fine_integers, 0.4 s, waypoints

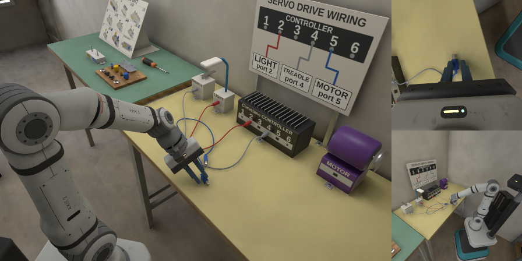R 324 -244 24, -5 -55 -84, -55 72 -43, 18. Base. Camera -245 -354 681, 76 17 -63, 20 -98 -1
32376,-24386,2418,7883,-27142,7846,1809,0,0,0

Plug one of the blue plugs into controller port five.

33024,-25275,2156,8119,-27071,7081,1785,-11,-1,-4
